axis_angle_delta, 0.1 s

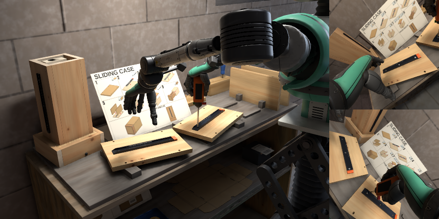R 412 106 1031, 6 -4 -100, 96 29 5, 33, tips -2 17 122, 21 62 124, 4 69 125, -12 75 121, -28 81 110. L 393 398 1040, -1 -1 -100, -97 26 1, 96, tips 15 12 123, 21 -106 124, 4 -106 125, -13 -107 122, -28 -104 102. Base. Camera -309 1041 1454, 64 -67 -38, -73 -68 -3

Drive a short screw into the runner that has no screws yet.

right position: 0.1 0.0 -1.3; rotation: 0.92 0.28 -0.27 1.9; gripper: 1.8; thumb: 2.0 4.6 -1.5; index: -0.1 -1.6 -0.6; middle: 0.0 -1.2 -0.4; ring: 0.0 -0.5 -0.1
left position: 0.2 0.1 -0.1; rotation: -0.28 0.96 0.02 0.1
base: 0.0 0.0 0.0
